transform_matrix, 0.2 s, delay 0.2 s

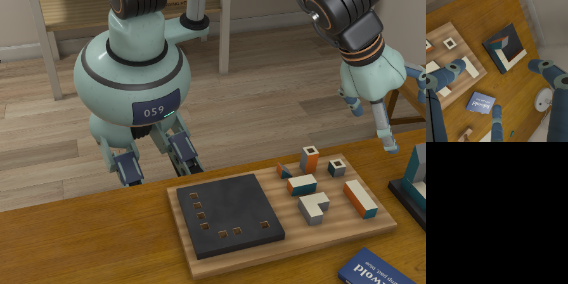R 630 140 228, 16 50 -85, 95 16 27, 103, tips 0 -60 147, 51 30 147, -51 30 147. Base. Camera 979 -424 658, -65 42 -63, 53 85 1
matrix: -0.274 0.949 0.156 0.630 0.851 0.164 0.499 0.140 0.448 0.269 -0.853 0.228; gripper: 0.103; thumb: 0.000 -0.060 0.147; index: 0.051 0.030 0.147; middle: -0.051 0.030 0.147
base: 0.000 0.000 0.000

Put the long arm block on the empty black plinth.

matrix: -0.274 0.949 0.155 0.631 0.851 0.164 0.499 0.140 0.448 0.269 -0.853 0.187; thumb: 0.000 -0.059 0.147; middle: -0.052 0.030 0.147
